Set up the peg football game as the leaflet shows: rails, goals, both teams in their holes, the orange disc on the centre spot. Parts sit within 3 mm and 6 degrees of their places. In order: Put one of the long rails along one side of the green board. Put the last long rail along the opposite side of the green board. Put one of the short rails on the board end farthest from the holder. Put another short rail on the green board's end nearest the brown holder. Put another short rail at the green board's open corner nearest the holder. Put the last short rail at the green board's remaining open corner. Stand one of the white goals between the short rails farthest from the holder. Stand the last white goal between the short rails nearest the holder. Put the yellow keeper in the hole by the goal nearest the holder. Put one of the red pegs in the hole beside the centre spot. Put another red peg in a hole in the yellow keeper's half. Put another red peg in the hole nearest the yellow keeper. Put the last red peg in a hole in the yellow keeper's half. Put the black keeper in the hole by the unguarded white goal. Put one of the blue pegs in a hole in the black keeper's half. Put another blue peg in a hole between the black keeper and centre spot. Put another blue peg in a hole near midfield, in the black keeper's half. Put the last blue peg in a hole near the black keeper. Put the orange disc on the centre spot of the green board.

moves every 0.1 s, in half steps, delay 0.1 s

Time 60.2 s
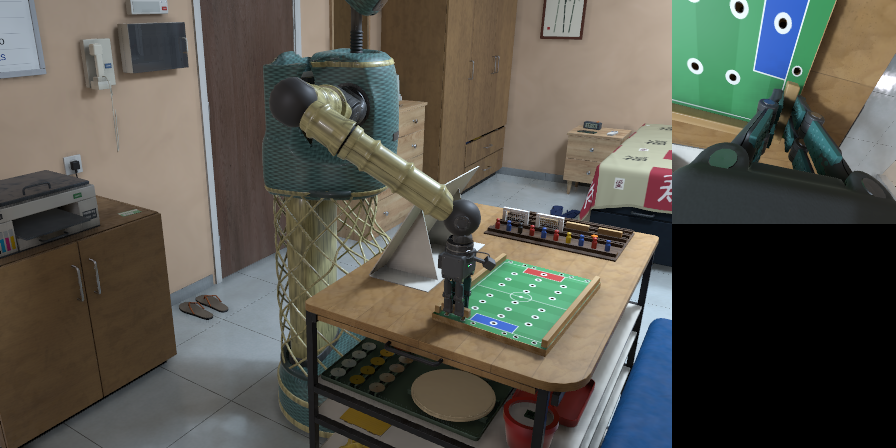C520 R571672579500600499439500421013e472551608

R496502501
R496506501
R499510502
R499510502
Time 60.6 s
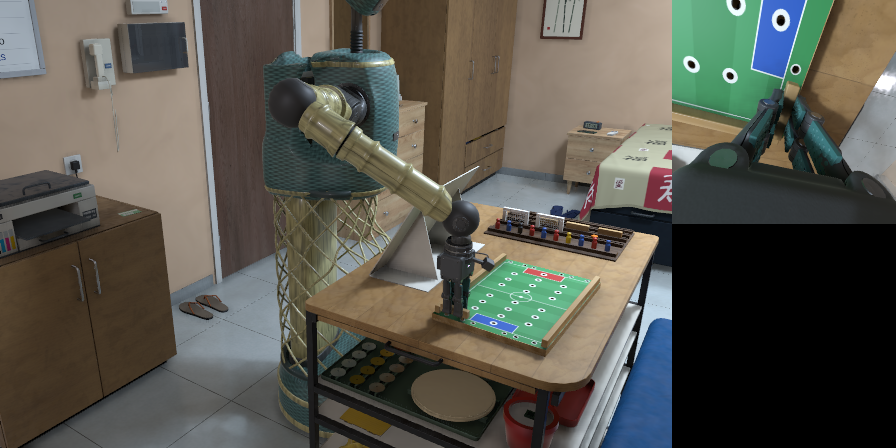C520 R570673579501600499439500421013e472552608

R499510502
R499510502
hold
R499506502
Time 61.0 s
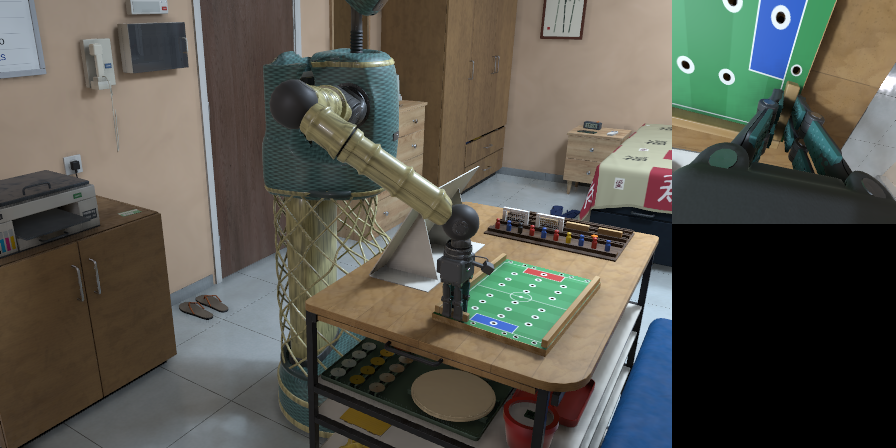C520 R570675579500600499439499421013e473552608

hold
hold
R500500500
hold
hold
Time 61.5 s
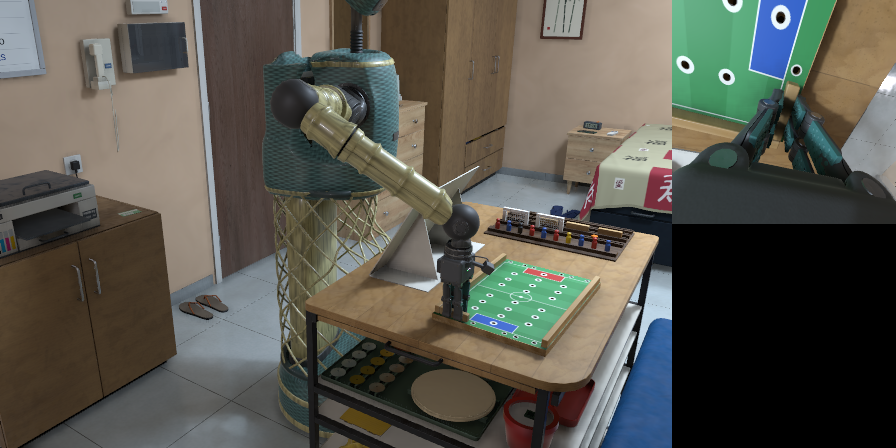C520 R570675579500600499439500421013e473552608

hold
hold
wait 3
R499498502500500500513
hold
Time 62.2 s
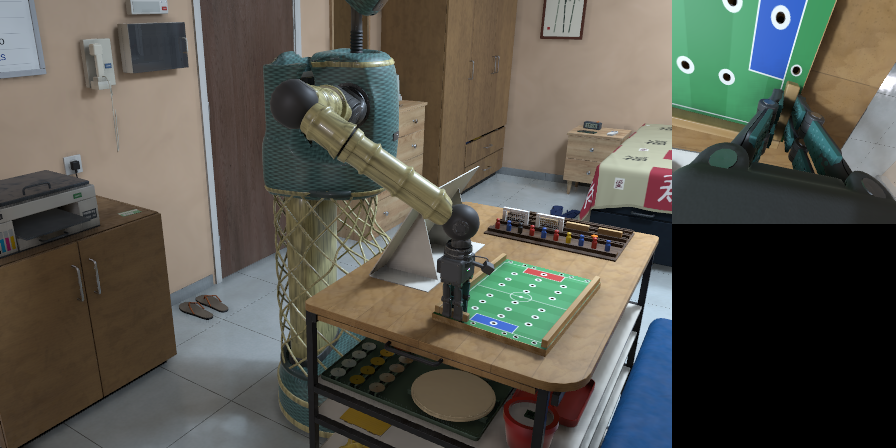C520 R570675579500600499439500421018e473552608

hold
hold
R501496503
R504480508
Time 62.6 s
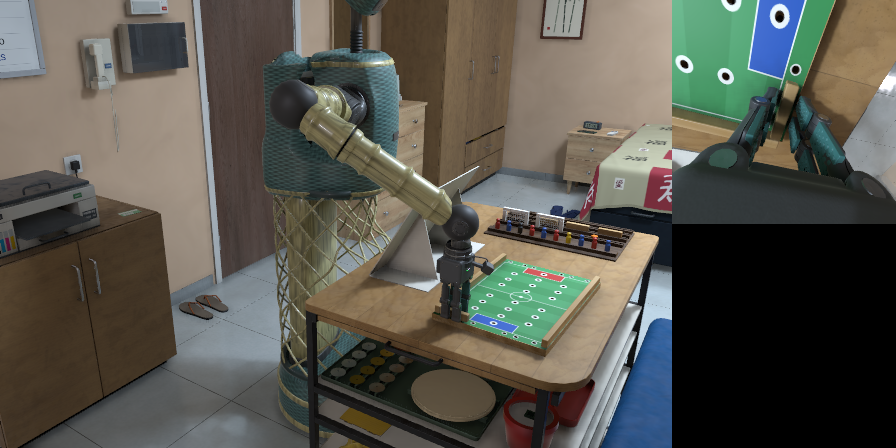C520 R570675579500600500439500421026e473552608

R509462516
R524454540
R541456565
R557462585
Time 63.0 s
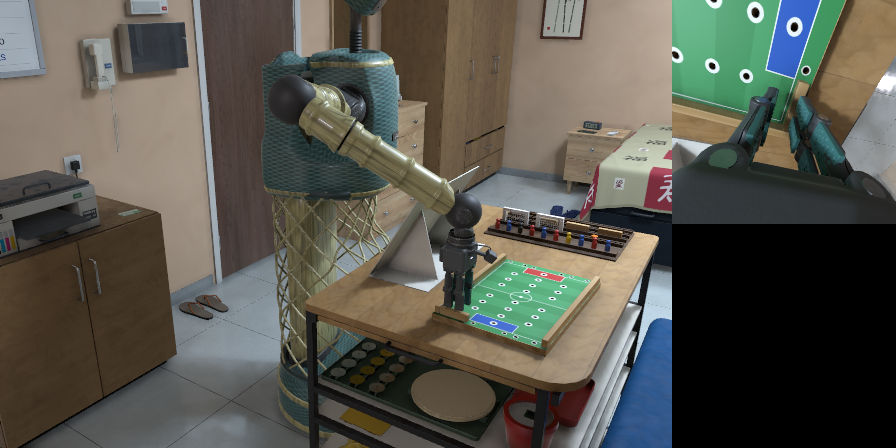C520 R575667586501600499439500421026e474546609

R562472595499498502500
R564478598
R564482598
R564486598
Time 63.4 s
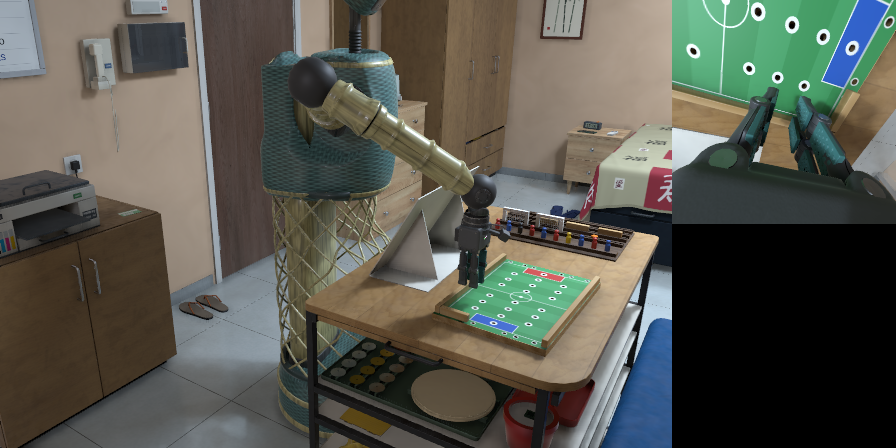C520 R588662606500600499440499420026e490536610

R563490594
R564492592
R560496589
R558498583
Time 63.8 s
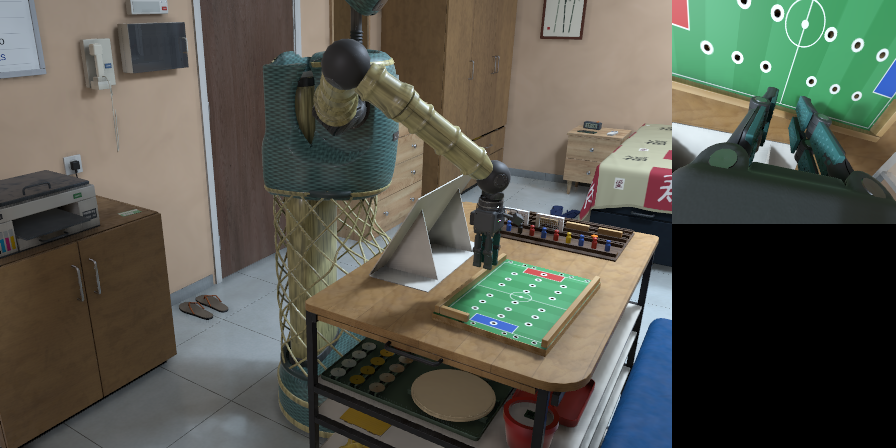C520 R602660627499600498440498420026e508529613

R558498583
R561498587
R564494592
R565492594
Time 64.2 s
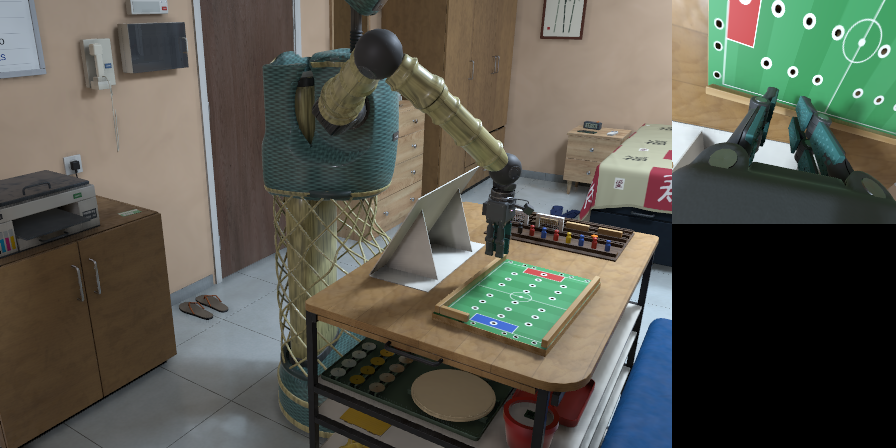C520 R615660645500600499440499420026e528523618

R564492596501498498500
R560494590
R560496589
R564494590
